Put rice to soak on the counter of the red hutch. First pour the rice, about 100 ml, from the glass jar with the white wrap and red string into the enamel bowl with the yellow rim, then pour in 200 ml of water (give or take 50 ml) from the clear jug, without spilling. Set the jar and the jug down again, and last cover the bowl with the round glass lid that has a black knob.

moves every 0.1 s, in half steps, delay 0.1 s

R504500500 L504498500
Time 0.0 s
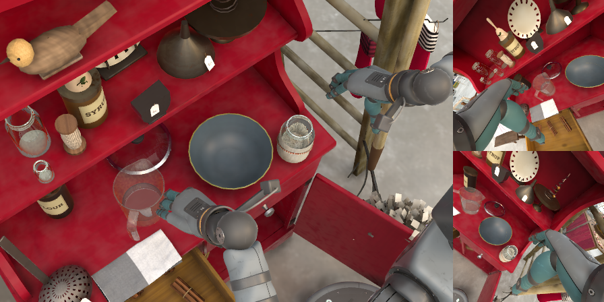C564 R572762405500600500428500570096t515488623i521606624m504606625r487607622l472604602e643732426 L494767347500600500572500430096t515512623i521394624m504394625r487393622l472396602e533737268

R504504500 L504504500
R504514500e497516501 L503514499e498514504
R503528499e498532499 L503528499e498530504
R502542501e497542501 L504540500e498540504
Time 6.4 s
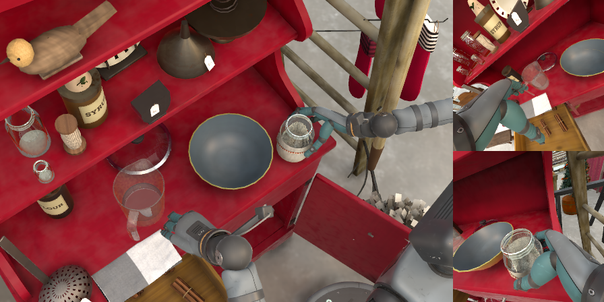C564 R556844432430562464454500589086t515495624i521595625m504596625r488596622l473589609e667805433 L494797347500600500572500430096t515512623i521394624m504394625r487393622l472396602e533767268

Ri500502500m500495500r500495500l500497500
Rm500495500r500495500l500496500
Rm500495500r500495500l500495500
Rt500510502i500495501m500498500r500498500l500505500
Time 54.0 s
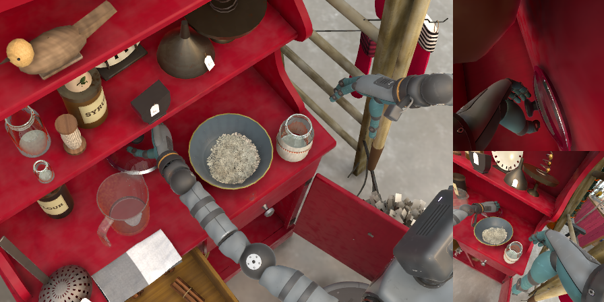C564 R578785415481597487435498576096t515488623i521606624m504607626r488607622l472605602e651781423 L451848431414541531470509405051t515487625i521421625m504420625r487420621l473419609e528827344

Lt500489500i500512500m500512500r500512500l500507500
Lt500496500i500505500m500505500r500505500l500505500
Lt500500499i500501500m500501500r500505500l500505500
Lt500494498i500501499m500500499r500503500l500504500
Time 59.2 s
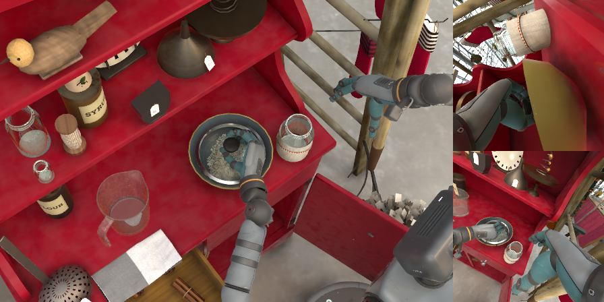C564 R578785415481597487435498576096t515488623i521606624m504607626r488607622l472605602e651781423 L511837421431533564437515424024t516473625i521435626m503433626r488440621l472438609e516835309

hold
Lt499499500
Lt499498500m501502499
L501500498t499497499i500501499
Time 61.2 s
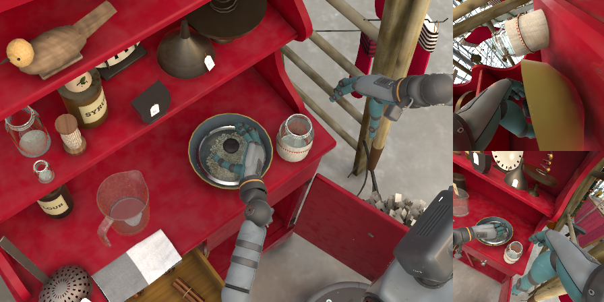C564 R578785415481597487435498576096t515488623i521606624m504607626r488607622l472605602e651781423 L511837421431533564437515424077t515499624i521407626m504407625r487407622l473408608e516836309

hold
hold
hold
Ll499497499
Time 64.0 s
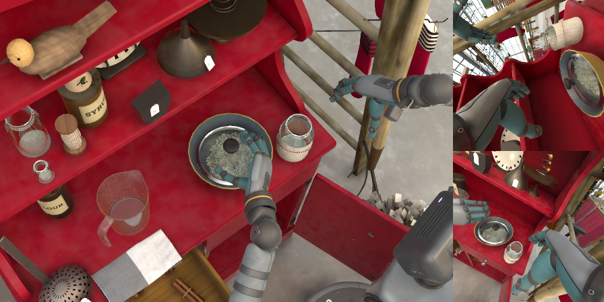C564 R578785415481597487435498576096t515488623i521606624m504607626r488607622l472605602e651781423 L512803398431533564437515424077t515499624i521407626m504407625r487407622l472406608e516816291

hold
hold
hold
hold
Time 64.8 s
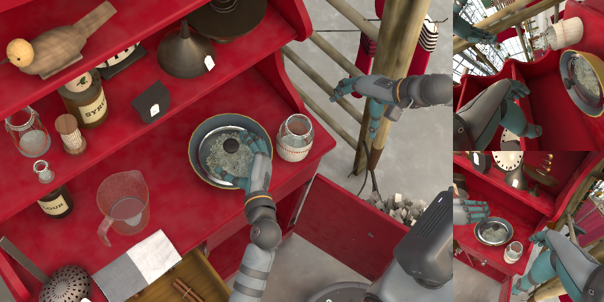C564 R578785415481597487435498576096t515488623i521606624m504607626r488607622l472605602e651781423 L512803398431533564437515424077t515499624i521407626m504407625r487407622l472406608e516816291

done
